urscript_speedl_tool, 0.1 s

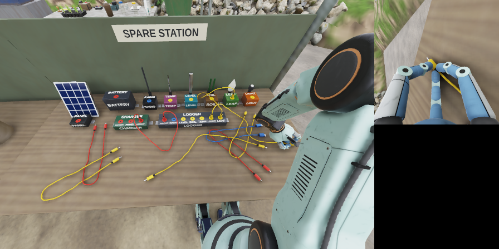R 509 564 289, 71 68 -15, -67 73 12, 8, tips 0 -18 147, 9 3 144, -8 3 144. Base. Head -3 54. Camera 581, 0 81 58, 100 0 0

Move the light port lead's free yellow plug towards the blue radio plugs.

speedl(in_tool([0.000, 0.000, 0.000, 0.00, 0.00, 0.00]), a=5)
rq_move(219)
set_thumb([0.000, -0.060, 0.005])
set_index([0.259, 0.123, 0.076])
set_middle([-0.263, 0.114, 0.093])
set_base([0.000, 0.000, 0.00])
set_head([0.00, 0.00])
